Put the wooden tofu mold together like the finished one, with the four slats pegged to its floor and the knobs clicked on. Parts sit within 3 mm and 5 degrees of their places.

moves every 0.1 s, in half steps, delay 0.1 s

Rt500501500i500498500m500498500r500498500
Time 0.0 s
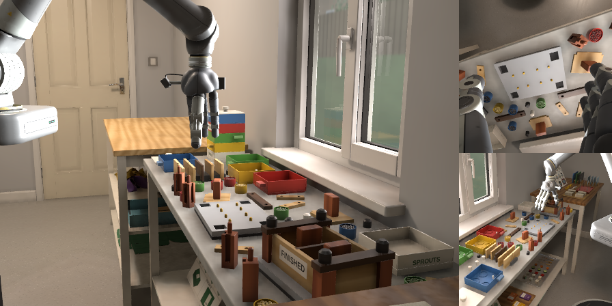C511 R481545553500600500507500600152t500408676i530590678m500590678r470590678e398423556

Rt500496497i500496500m500496500r500496500
Rt500511504i500489503m500489503r500489503
Rt500537511i500488503m500488503r500488503
Rt500537510i500488502m500488502r500488502
Rt500538507i500491501m500491501r500491501
Rt500539502i500492500m500492500r500492500
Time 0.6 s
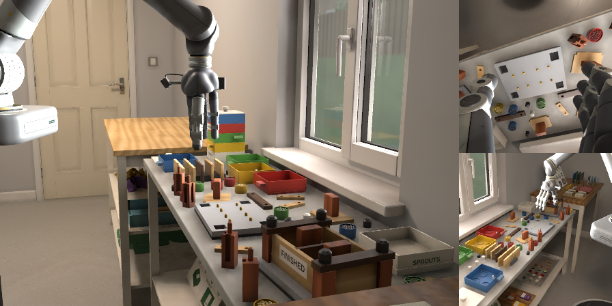C511 R481545553500600500507500600120t500433684i530577681m500577681r470577681e398423556

Rt500538499i500492500m500492500r500492500
Rt500532496i500492500m500492500r500492500
Rt500523494i500492499m500492499r500492499
Rt500518493i500493499m500493499r500493499
Rt500516491i500493499m500493499r500493499
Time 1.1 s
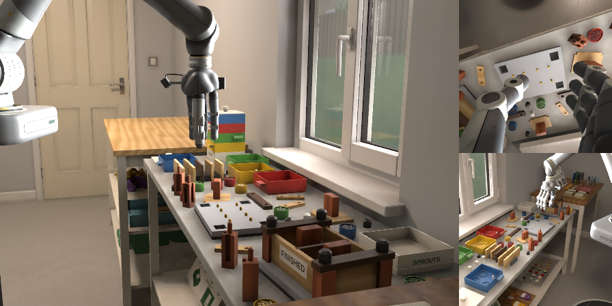C511 R481545553500600500507500600060t500480684i530564681m500564681r470564681e398423556

Rt500515489i500493498m500493498r500493498
Rt500514488i500493498m500493498r500493498
R494502512500498500500t500512488
R486504532500494500500
R476506560500488500500
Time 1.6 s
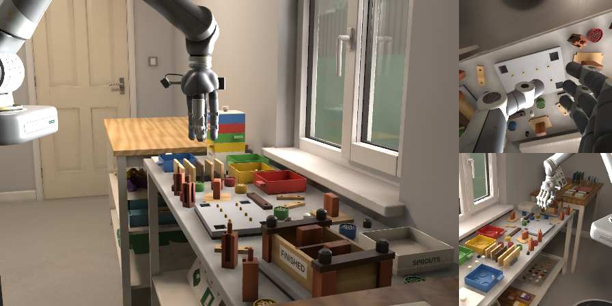C511 R481546554500600500507500600027t500503669i530553678m500553678r470553678e397423556

R464510584500484500500
R457512602500480500500
R453514610500478500500
R453514612500478500500
R451512612500478500500
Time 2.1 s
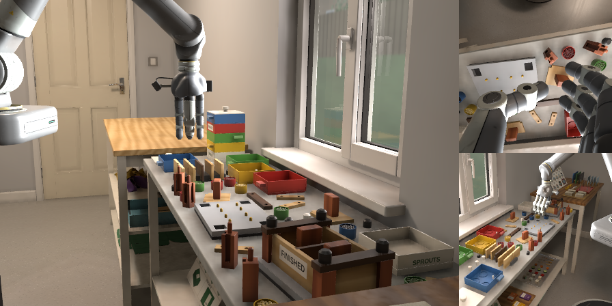C511 R471548577500600500491500600022t500507664i530552678m500552678r470552678e393420563

R451512614500478500500
R451514614500478500500
R453514612502478500500
R451514612502478502500
R451514612502478502500
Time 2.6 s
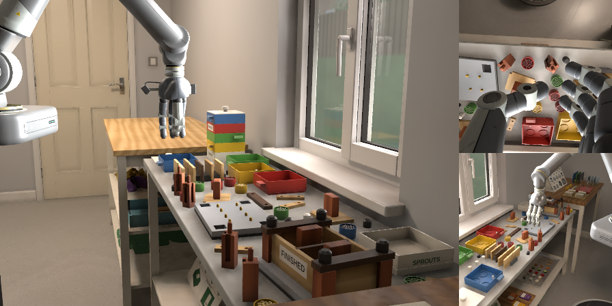C511 R458552609501600500470501595022t500507664i530552678m500552678r470552678e391420573

R451514612500480500500
R453514612500480500500
R451514612502478500500
R451514612502478500500
R451514612502478500500e504522558
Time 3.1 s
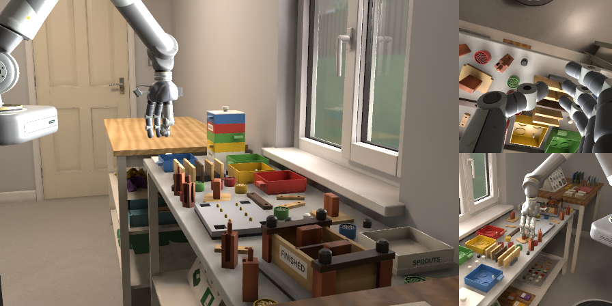C511 R444556640500600499451500587022t500507664i530552678m500552678r470552678e392423585

R453514614502478500500
R453514612500478500500
R451514612500478500500
R451514612502478500500
R451514612502478500500
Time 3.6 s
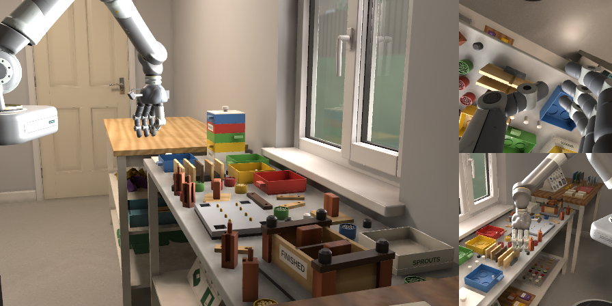C511 R432560668500600499436500577022t500507664i530552678m500552678r470552678e394431602

R453512612502478500500
R453512612502478498500
R453514612502478498500
R453514608502478500500
R455514602502480500500
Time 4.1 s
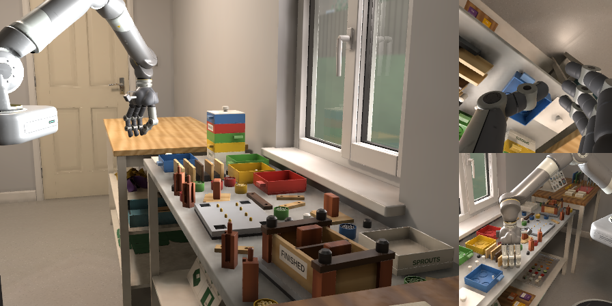C511 R418564702500600499420500560022t500507664i530552678m500552678r470552678e393445621

R464510582502484500500
R474506558502488500500
R488502532
R496502512
hold
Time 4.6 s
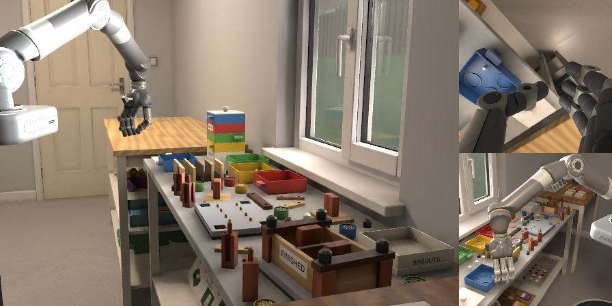C511 R410567721500600499413500548022t500507664i530552678m500552678r470552678e389457634

hold
hold
hold
B500500499
B500500494
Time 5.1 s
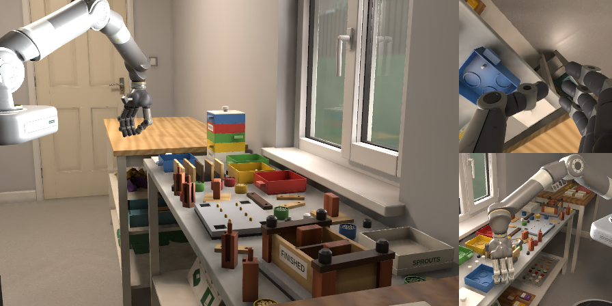C511 R409567722500600500413500549022t500507664i530552678m500552678r470552678e389457634

B500500484
B500500472
R504498498 B500500461
R504498498 B500500453
B500500445
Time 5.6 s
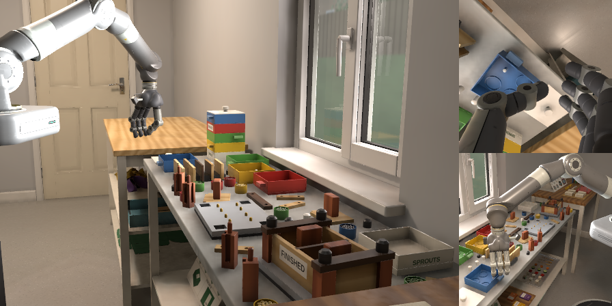C511 R425567713500600500418500557022t500507664i530552678m500552678r470552678e394457629

R500500498 B500500437
R502500498 B500500431
B500500426
R500500498 B500500423
B500500422
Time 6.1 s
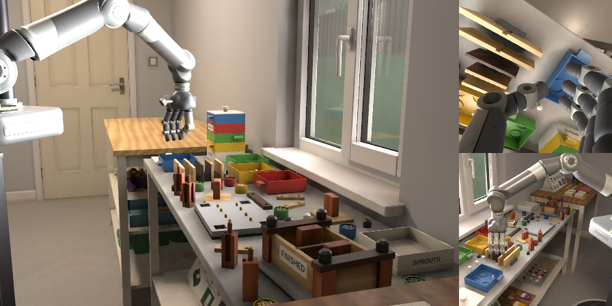C511 R460567684500600500435500576022t500507664i530552678m500552678r470552678e409457611

B500500423
B500500424
B500500427
B500500431
B500500437
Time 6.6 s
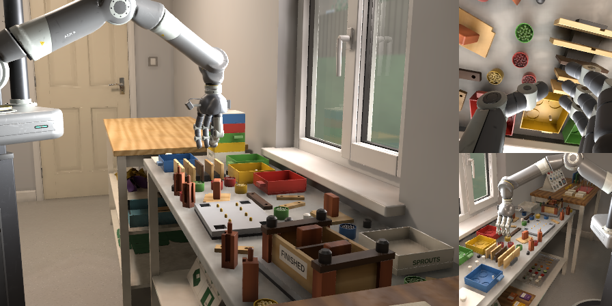C511 R489567641500600500459500591022t500507664i530552678m500552678r470552678e419457585

B500500445
B500500454
R498498502 B500500463
B500500473
B500500483
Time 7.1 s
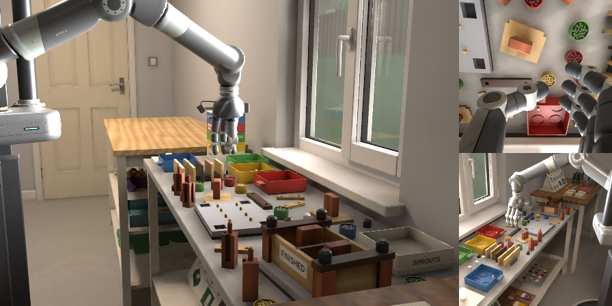C511 R501567610500600501477499597022t500507664i530552678m500552678r470552678e422457567

R498500504
B505500500
R500500502 B513500501
B522500501
B530500500
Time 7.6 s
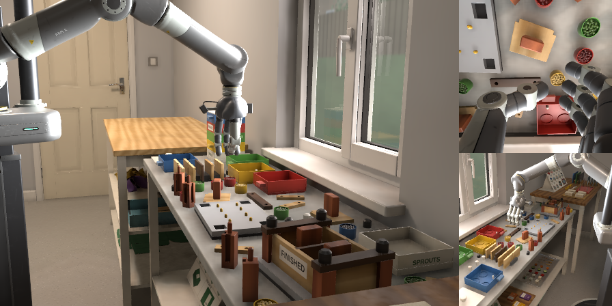C511 R503567605500600500478500598022t500507664i530552678m500552678r470552678e423457563

B538500500
B545500500
B551500500
B557500500
B562500500
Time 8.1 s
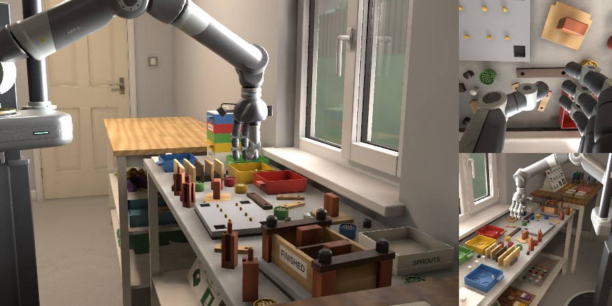C511 R518567586500600500479500598022t500507664i530552678m500552678r470552678e437457545

B565500500
B567500500
B569500500
B569500500
B569500500
